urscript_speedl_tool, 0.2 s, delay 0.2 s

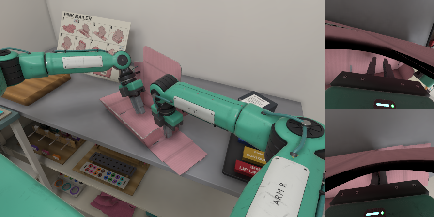R 44 550 564, 11 99 10, 67 0 -74, 2. L -68 535 672, 36 86 -36, 61 -51 -61, 21. Base. Camera 1423, 3 61 79, 100 -4 0

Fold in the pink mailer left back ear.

speedl(in_tool([0.000, 0.000, 0.000, 0.00, 0.00, 0.00]), a=5) # right
rq_move(255) # right
speedl(in_tool([-0.014, -0.156, -0.088, 0.16, 0.49, 1.19]), a=5) # left
rq_move(185) # left
set_base([0.000, 0.000, 0.00])
